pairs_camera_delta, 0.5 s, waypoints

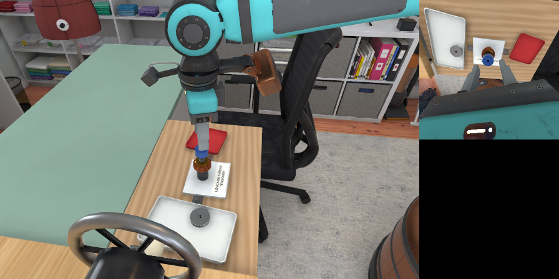R -17 -8 566, 2 76 65, -17 -64 75, 44. Camera 1242, -2 -76 -65

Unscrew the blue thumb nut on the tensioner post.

position x=+0 y=+27 z=+20 rotation rx=+0.0 ry=+0.0 rz=+0.0 grip=-3
